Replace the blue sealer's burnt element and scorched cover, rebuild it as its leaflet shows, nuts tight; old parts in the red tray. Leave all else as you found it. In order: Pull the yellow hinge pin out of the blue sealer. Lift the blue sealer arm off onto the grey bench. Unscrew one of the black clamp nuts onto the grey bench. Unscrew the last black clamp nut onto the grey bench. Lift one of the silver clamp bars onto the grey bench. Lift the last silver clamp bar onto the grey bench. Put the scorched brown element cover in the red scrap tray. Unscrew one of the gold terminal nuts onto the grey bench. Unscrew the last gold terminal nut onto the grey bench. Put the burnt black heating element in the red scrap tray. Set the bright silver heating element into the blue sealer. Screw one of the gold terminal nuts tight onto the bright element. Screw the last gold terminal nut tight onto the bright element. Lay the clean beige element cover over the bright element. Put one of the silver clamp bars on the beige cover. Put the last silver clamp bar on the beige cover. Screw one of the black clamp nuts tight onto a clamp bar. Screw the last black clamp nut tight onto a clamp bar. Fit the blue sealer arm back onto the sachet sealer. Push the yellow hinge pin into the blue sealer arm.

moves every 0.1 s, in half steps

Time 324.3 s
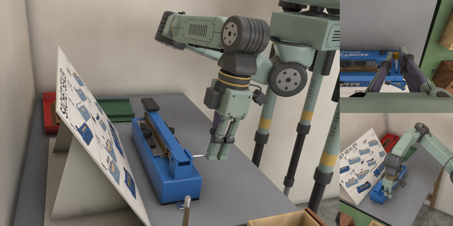C524 R528585395490599496530500405014e502537481

R492500497
R490500496
R490500496
R489500497
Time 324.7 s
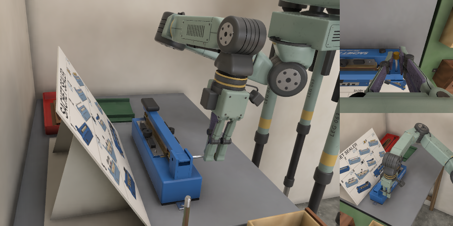C524 R526585394490599496530500405014e502537481

R489500497
R490500498
R492500497
R489500497
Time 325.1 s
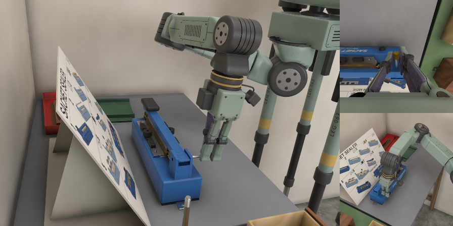C524 R523585394490599496530500405014e502537481

R489500497
R489500497
R490500496
R490500496
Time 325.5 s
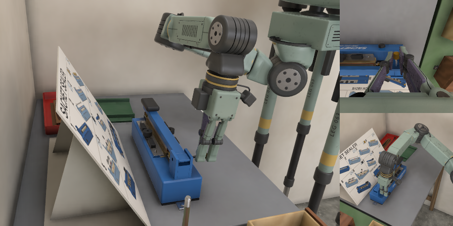C524 R521585393490599496530500405014e502538481

R492500497
R492500497
hold
R497500500
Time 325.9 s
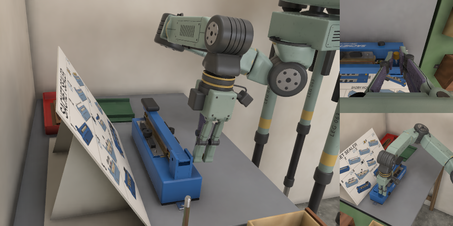C524 R519585393490599496530500405014e502538481

hold
hold
hold
R500500500500500500510
R500500500500500500507
